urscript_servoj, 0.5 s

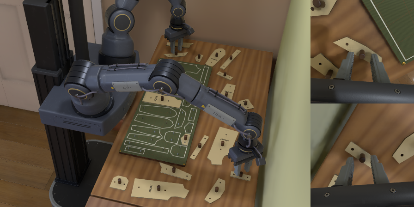R joints 1 67 -11 47 -10 64 49, 656 -254 38, 1 0 -100, -76 -65 0, 30. L joints 29 21 -14 130 -31 19 -53, 270 385 36, 0 0 -100, -64 -76 0, 30. Torso joints 528. Base. Camera 612 -1298 1294, -19 71 -68, 97 26 0
servoj([0.0173, 1.1775, -0.1995, 0.8274, -0.1831, 1.1100, 0.8548]) # right
rq_move(186) # right
servoj([0.4991, 0.3729, -0.2444, 2.2611, -0.5450, 0.3314, -0.9171]) # left
rq_move(186) # left
set_torso([0.528])
set_base([0.000, 0.000, 0.0000])

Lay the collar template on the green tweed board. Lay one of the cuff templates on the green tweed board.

servoj([0.0248, 1.2019, -0.2005, 0.8238, -0.1825, 1.0886, 0.8554]) # right
rq_move(255) # right
servoj([0.4953, 0.4242, -0.2627, 2.2558, -0.5622, 0.2833, -0.8976]) # left
rq_move(255) # left
set_base([0.000, 0.000, -0.0003])
